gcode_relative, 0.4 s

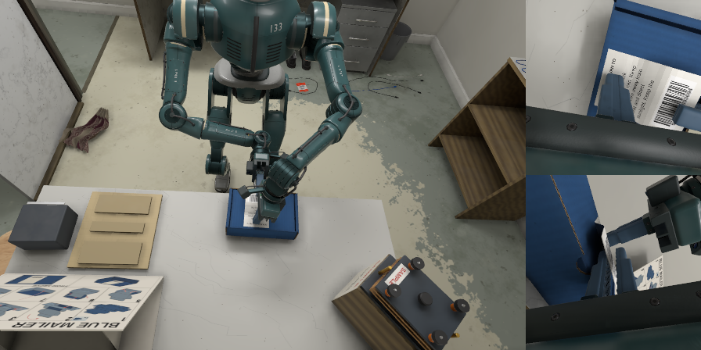R 544 36 885, 100 -3 0, 0 0 100, 9. L 627 29 880, 20 -25 -95, -98 -1 -20, 0. Base. Camera 966 -38 1687, -52 9 -85, 1 99 10

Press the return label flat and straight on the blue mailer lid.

T1 G91 G1 X-54.3 Y2.0 Z5.5 A0.0 B0.0 C0.0 S9.3
T2 G91 G1 X-0.6 Y-0.1 Z1.8
